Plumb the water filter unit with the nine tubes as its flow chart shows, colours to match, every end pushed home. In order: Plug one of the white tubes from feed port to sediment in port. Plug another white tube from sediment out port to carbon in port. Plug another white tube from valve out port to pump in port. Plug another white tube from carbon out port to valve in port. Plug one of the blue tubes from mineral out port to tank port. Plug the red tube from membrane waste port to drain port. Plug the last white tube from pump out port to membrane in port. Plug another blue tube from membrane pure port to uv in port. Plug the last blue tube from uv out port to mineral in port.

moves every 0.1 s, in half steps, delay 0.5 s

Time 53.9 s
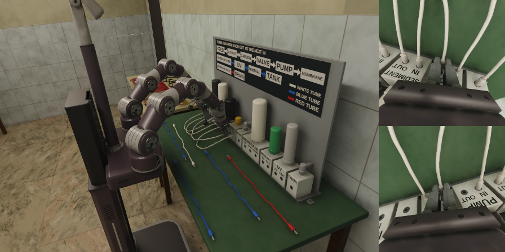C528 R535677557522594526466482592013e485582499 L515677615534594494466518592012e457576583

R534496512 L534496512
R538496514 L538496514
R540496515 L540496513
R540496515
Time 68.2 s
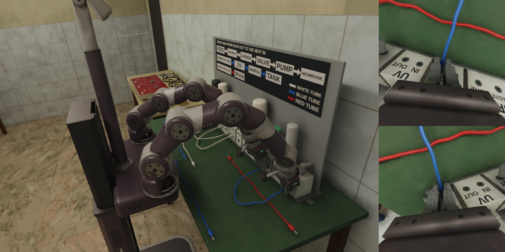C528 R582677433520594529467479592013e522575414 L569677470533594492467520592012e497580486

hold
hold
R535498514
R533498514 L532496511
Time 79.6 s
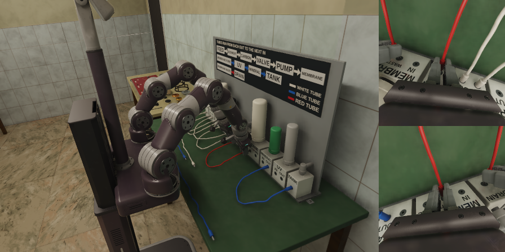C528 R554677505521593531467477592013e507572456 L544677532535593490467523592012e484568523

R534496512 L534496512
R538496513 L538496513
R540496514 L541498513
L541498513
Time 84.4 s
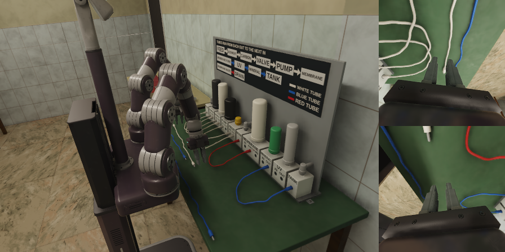C528 R496669476511596472594499534022e476556457 L464668589495596528402501480022e450554540

B500501500
B500509500
B501523501
B501538502
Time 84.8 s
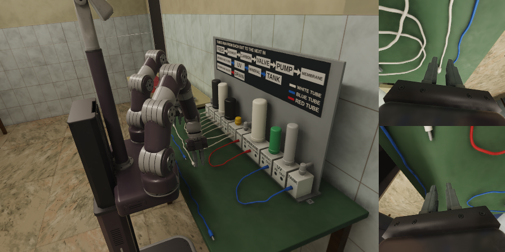C528 R494670475508596472596500528022e476557457 L461671592493596528403500474022e449556543

R496498509498500499500 B501547503
B501548503
B501541502
B500529501
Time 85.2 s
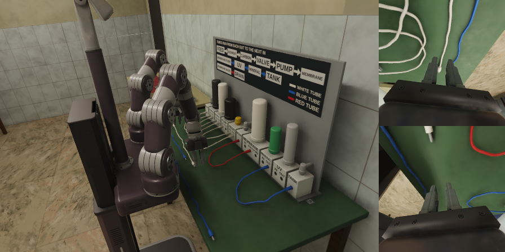C528 R494670477508596473596500528022e476557458 L461670593492596528403500474022e449557544

hold
hold
hold
hold
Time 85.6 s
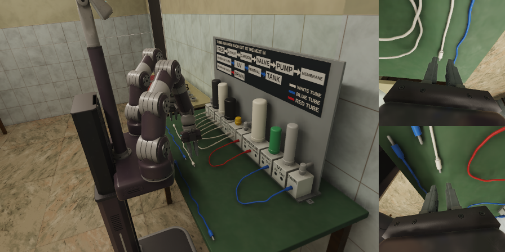C528 R487670497508595471596500529022e470557476 L453671613492596527404500473022e443557561

hold
hold
hold
hold
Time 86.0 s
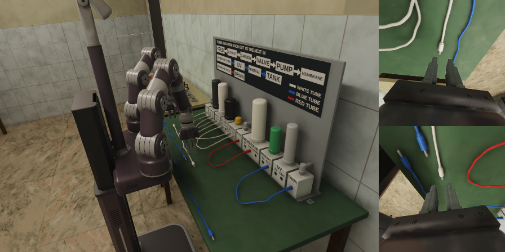C528 R485670500508596472596500529022e468556483 L452670616492596528404500473022e440556568

hold
hold
R499522502 L501522498
R498546504500502500500 L504544497
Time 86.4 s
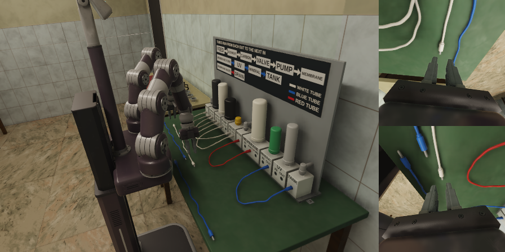C528 R485670501508596472596500529022e468557483 L452671617492596528404500473022e440557568

R497554505 L506552496
R499552506501502498500 L506550496
R499542502 L504540495
R498532499 L500530496
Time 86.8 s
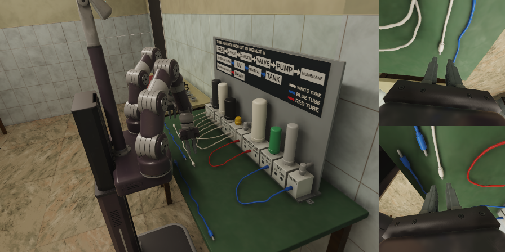C528 R485671501508596472596500529022e468557483 L452671617492596528404500473022e440556568

R497526496 L499524497
R499522497 L499520497
R499512497 L499512497
hold
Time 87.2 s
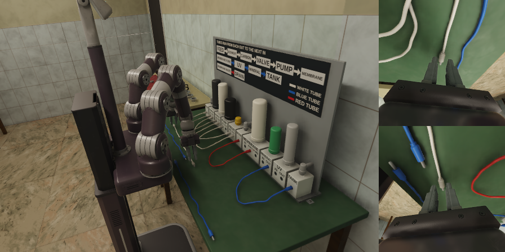C528 R485682502508595471596500527022e470565490 L453683617492596527404500473022e443565572

R499500497
hold
R499500497500500500478 L498500499500500500477
hold
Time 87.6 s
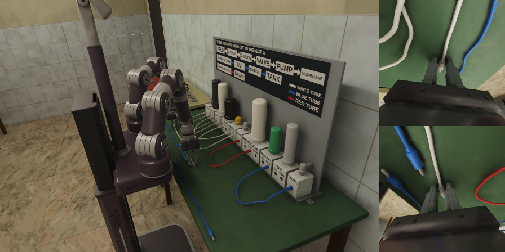C528 R485688503508595471596500527022e471569493 L453688617492596528404500473022e444570573

hold
hold
hold
hold
R501476498500498500500 L499476497502502501500
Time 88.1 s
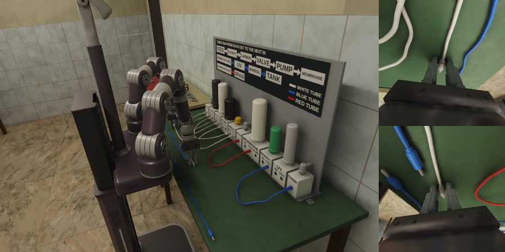C528 R485688502508596472596500527020e471569493 L453688617493596528404500473017e443570573

R501450498500494500500 L502450496502504501500
R504420500500490500500 L509420491500508500500
R511406501500484500500 L514404485498514499500
R522404504501476498500 L527402475499522497500
R532414507499470497500 L541414466499528497500
R541434511500466496500 L551436458499532497500
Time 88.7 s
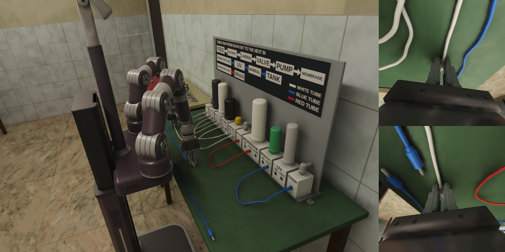C528 R485686503509596472596500528013e471568492 L453687617492596528404500474012e443569572

R546456511502464496500 L557458456499532497500
R548474512502464496500 L561474456498534495500
R549486513504464495500 L563486453498534495500
R548494512504464495500 L561494452498534495500
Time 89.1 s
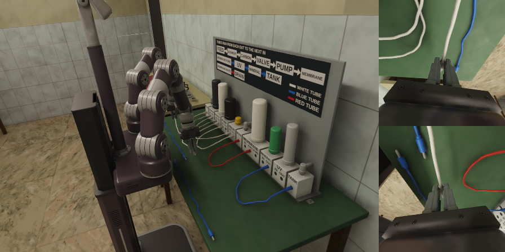C528 R488668503512596474592499539013e467556482 L457668614496596529401501484012e441554565

R547496509504462495500 L561496452498534495500
R547500509504462497500 L561500452498534495500
R546502507504464497500 L559504451496534494500
R546504507506464496500 L559506451496536494500
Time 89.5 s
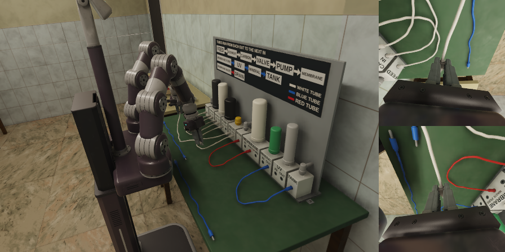C528 R497658506521596479579497562013e467551476 L469658605505596529400503508012e441547556

R545506508506464496500 L558508450498534495500
R543508507505464498500 L558508448498534495500
R543510507505464498500 L557512447495534496500
R544514506505464498500 L558514450495536496500
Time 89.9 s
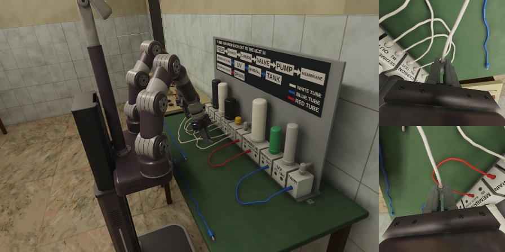C528 R508657509527595488559493581013e470551475 L482657596515595526405506531012e444546552

R544514506505462498500 L558516450495536496500
R541518507504464500500 L557518452496534494500
R543522507504464500500 L558520455495534496500
R546526507505464498500 L558524459495534496500
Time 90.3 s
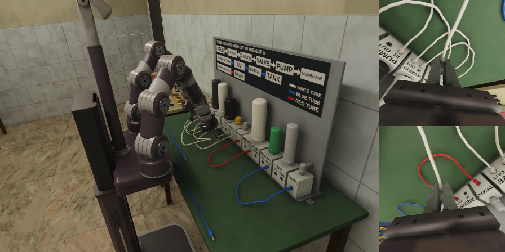C528 R518659511530595499535489593013e475552473 L494659586523595520416509554012e450547550

R549530508505462498500 L560532463495534496500
R552538507504464500500 L562540468495534496500
R552544507504466500500 L559544475495532497500
R543542507504472500500 L548540483496526498500
